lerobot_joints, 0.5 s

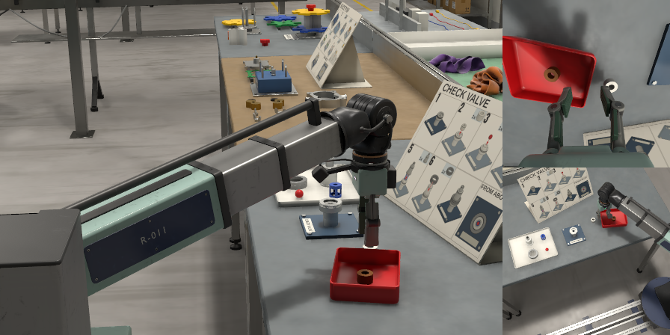R joints 56 100 109 109 0 -100 34, 426 -553 70, 0 0 -100, 100 0 0, 49. Torso joints 590. Base. Camera -1020 -263 673, 95 -5 -31, -6 -100 -2
{"j1.pos": 55.7, "j2.pos": 100.0, "j3.pos": 109.4, "j4.pos": 109.5, "j5.pos": -0.2, "j6.pos": -100.1, "j7.pos": 34.0, "grip.pos": 51, "t1.pos": 589.6, "forward.pos": 0.0, "left.pos": 0.0, "turn_left.pos": 0.0}

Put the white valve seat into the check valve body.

{"j1.pos": 52.8, "j2.pos": 98.9, "j3.pos": 129.4, "j4.pos": 129.4, "j5.pos": -0.1, "j6.pos": -99.0, "j7.pos": 36.9, "grip.pos": 51, "t1.pos": 589.7, "forward.pos": 0.0, "left.pos": 0.0, "turn_left.pos": 0.0}
